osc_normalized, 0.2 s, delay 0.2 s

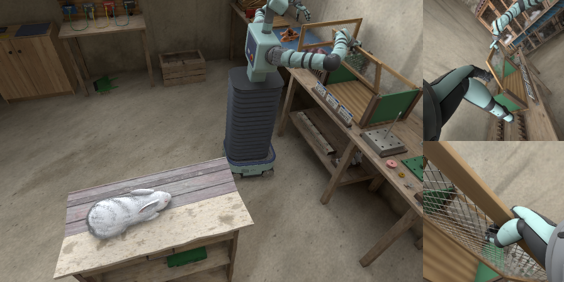R 554 -189 414, 35 7 -94, 93 8 35, 0, tips 12 30 103, 17 39 104, 3 40 103. L 358 256 464, 17 -30 -94, -47 82 -34, 81, tips 13 10 103, 18 -89 104, 3 -89 105. Base. Camera -571 -1689 1241, 9 70 -71, 99 -13 0

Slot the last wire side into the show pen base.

[-0.002, -0.006, -0.031, 0.000, 0.000, 0.000, 1.00, 0.000, 0.000, 0.000, 0.000, 0.000, 0.000, 0.000, 0.000, 0.000, 0.000, 0.000, 0.000, 0.000, 0.000, 0.000, -1.00, 0.000, 0.000, 0.000, 0.000, 0.000, 0.000, 0.000, 0.000, 0.000, 0.000, 0.000, 0.000]
